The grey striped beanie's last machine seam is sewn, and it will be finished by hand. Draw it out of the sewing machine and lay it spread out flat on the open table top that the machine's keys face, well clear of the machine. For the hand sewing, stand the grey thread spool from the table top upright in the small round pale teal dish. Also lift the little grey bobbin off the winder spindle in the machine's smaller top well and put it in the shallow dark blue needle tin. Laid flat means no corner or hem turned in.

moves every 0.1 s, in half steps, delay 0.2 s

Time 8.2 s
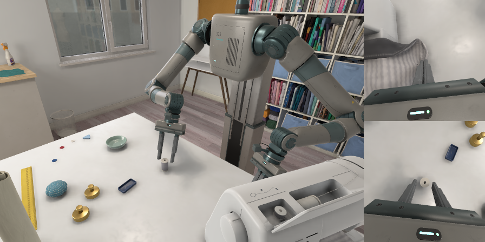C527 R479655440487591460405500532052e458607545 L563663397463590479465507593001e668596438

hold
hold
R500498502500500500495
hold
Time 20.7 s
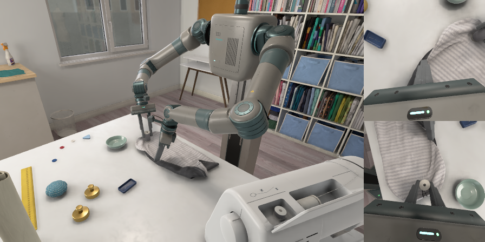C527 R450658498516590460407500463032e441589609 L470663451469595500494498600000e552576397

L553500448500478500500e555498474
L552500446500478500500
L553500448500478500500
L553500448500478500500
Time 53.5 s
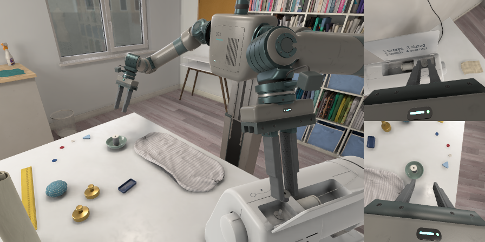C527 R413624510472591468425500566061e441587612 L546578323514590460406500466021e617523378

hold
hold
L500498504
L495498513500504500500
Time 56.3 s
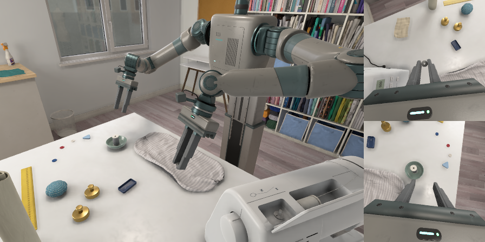C527 R413624510472591468425500566061e440587612 L490613383463591481455500589021e596534376

L427552546500546502500
L429556546500546502500
L429554548500546502500
L429552546500544502500
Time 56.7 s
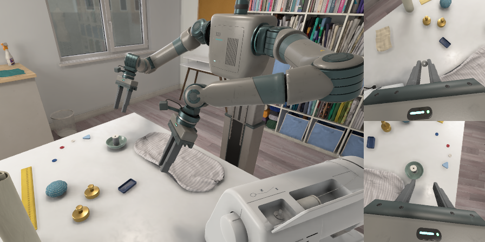C527 R413624510472591468425500566061e441586612 L477623391459591492481500598021e584537377

L429552546500544502500
L427552546498544502500
L427552546498546500500
L429554546498546500500
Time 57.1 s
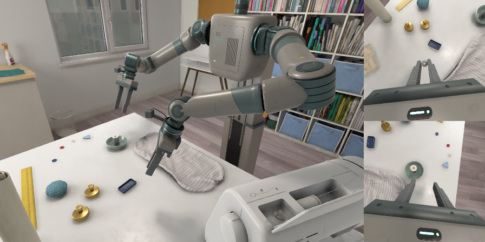C527 R413624510472591468425500566061e441586612 L465631398458591502505500600021e571543380

L429554546500546500500
L430558544500542502500
L434568542500538502500
L448576536498528502500
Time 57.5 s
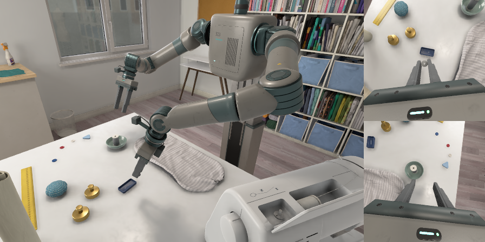C527 R413624510472591468425500566061e441586612 L452641406461591514533500594021e556551386

L463578526498516502500
L479568514
L493552507
L500532502
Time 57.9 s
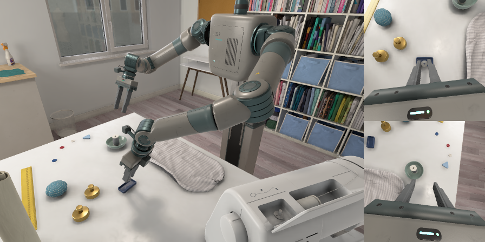C527 R412624510472591468425500566061e441586612 L442656412463591520547500588021e546561394

hold
L504504500500500500500
hold
hold
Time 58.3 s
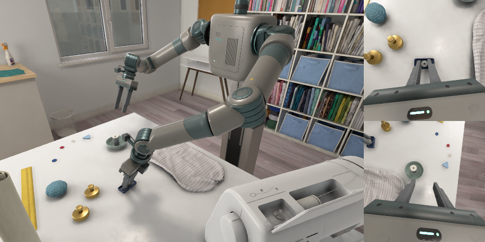C527 R413624510472591468425500566061e441586613 L442661412462591520547501588021e545564395

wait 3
L504496500
hold
hold
L504498500
hold
hold
L502500500
L502502500500500500510
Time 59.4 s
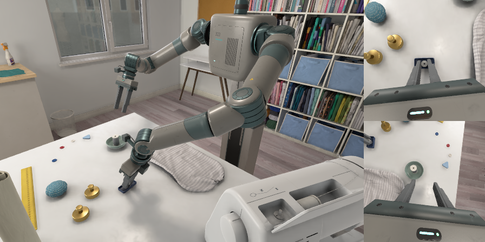C527 R413624510472591468425500566061e441586612 L442661412463591520547500588021e546564395

L502502502500500500507
hold
hold
L504494500
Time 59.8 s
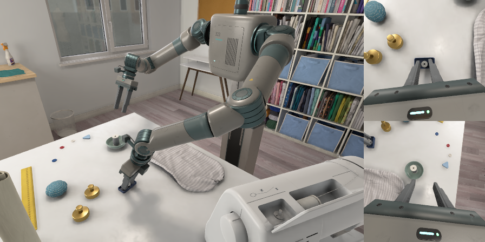C527 R413624510472591468425500566061e441586612 L442661412463591520547500588028e545564395

L504476500
L506454497500500500512
L515426494e515450474
L529404487500500500513
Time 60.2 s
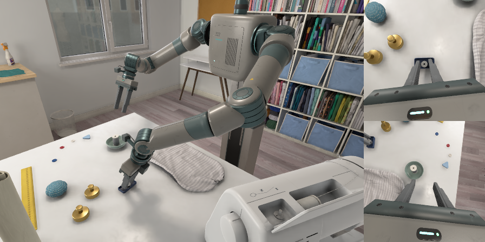C527 R412624510472591468425500566061e441586612 L443657412463591520547500588040e546562394

L538392482
L544392479500500500506
L538408484
L529432489
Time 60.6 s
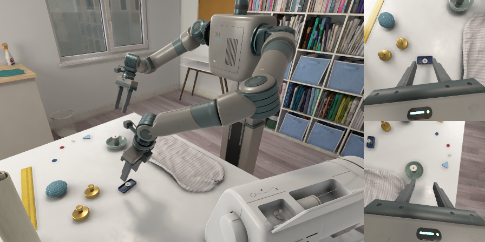C527 R413624510472591468425500566061e440586612 L449639408462591519547501588059e553551387

L517462494
hold
L504494500
hold
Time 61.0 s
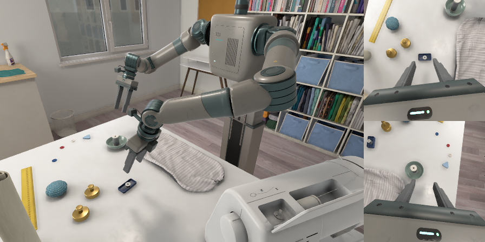C527 R413624510472591468425500566061e440586612 L451632407462591519547501588059e558546384

hold
hold
hold
hold
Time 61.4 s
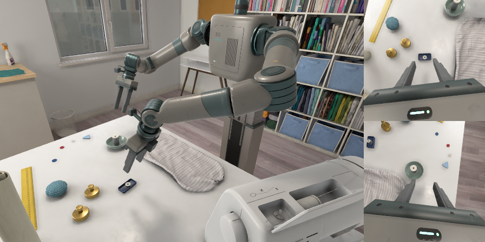C527 R413624510472591468425500566061e440586612 L451632407463591520547501588059e558545384

hold
hold
hold
hold
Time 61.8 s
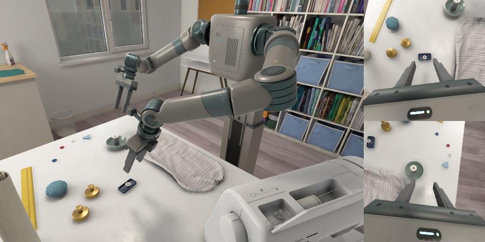C527 R413624510472591468425500566061e440586612 L451632407463591520547501588059e558545384

done
